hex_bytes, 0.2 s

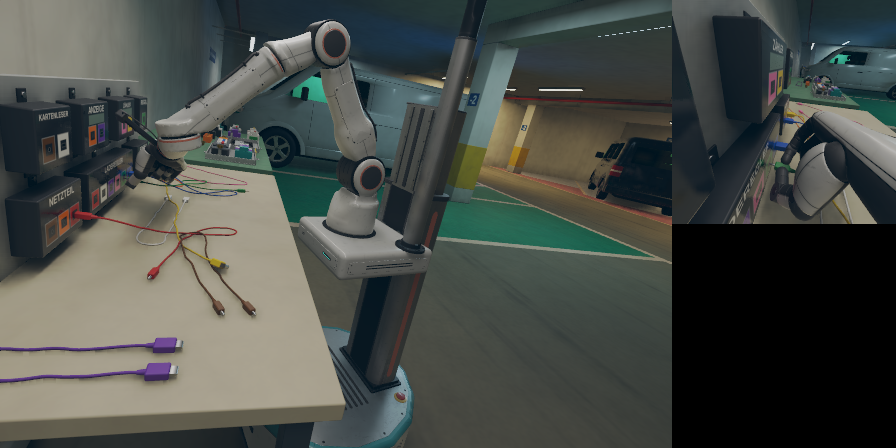R -511 304 965, -55 83 9, -13 -19 97, 0, tips 27 51 154, 26 79 156, 9 65 88, -15 61 79, -32 60 72. Base. Camera 1210, 6 31 95, 98 -18 0

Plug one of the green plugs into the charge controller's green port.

800800800800800800FFF8068297EE80E7D37EC8007F380E800800800800800800800800800
